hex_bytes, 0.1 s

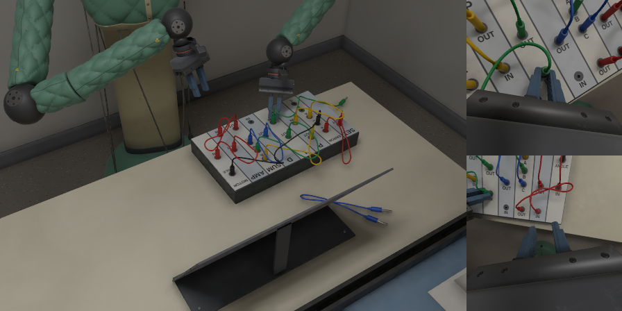R -99 905 1217, 29 93 -23, -62 0 -79, 29. L 132 1057 1277, -8 81 -58, -99 0 13, 13. Camera 1938, 0 70 72, 100 0 0

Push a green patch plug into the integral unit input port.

800801800800800800BD180180180080A7F980ABD7
